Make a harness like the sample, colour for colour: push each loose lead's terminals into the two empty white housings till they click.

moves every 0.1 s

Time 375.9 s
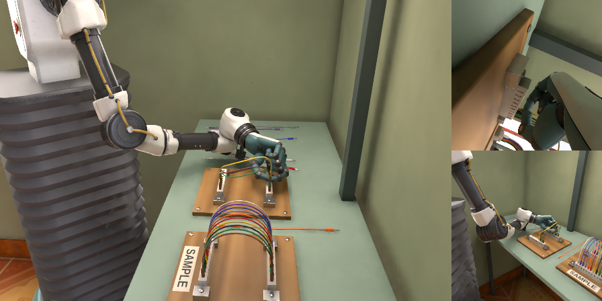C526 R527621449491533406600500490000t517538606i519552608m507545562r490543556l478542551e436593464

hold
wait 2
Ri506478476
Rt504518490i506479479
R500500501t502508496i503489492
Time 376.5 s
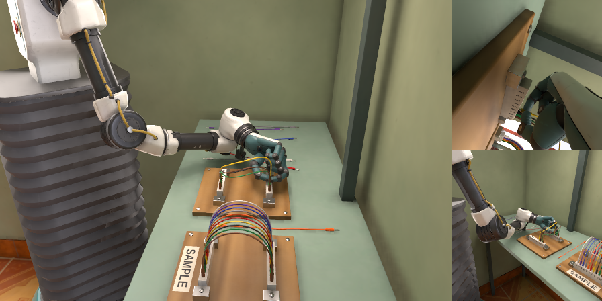C526 R527622449491534406600500491000t518538606i519552609m507545562r490543556l478542551e436593464

R501499501t500499500i500501500
R501498501t500497500i500503500
R500497501t500495501i499505500
R499494500501500500500t500494500i499508500m500499504r500499502l500499502
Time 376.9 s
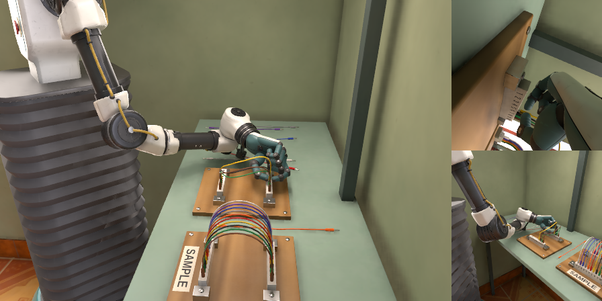C526 R527621449491534406600500491002t518534606i518556608m507545562r490543556l478542551e436593464

R498490500t500497500m500499506r500498506l501497503
R498488500501500500500t500501500m500500506r500499504l501498505
R498488501m500500506r500498504
R498491501m500500506r500499505l500500502
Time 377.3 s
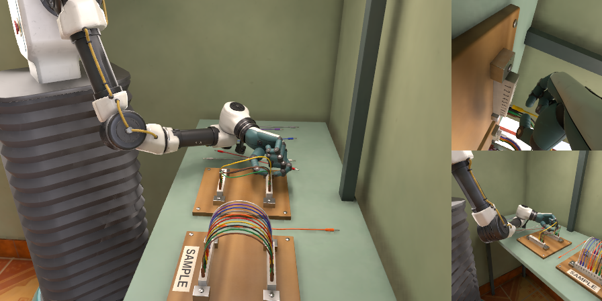C526 R527617449491536407600500491004t518533606i518561608m507544571r490540561l479539556e436592463

Ri500499500m500500502l500500502
Rm499500502
Rr500500502l500500502
hold
Rt500504500i501494500m500500501l501500502
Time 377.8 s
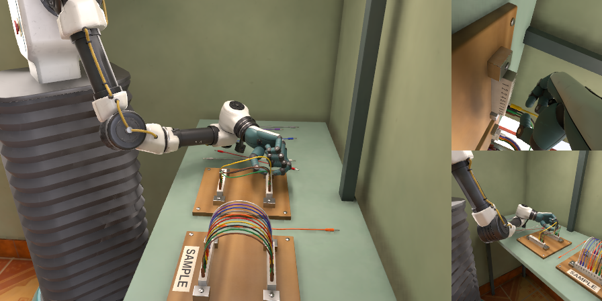C526 R527617449491536407600501491003t518534606i518561608m506544573r490540566l478539558e436592462

hold
Ri501494499
Rt500502500i501495499
hold
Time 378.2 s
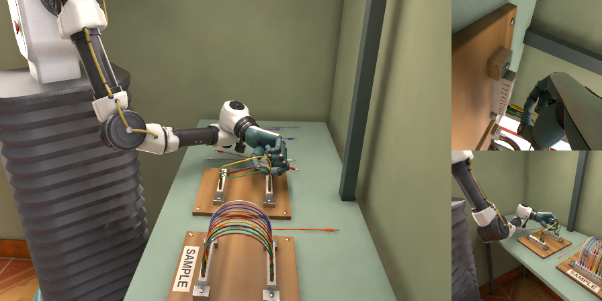C526 R527617449491536407600501491000t518538607i519553608m506544574r490540566l479539560e436592462

Rt500502500i500495499
Rt500504500i500495499
R500499500500500499500
Rt500505499
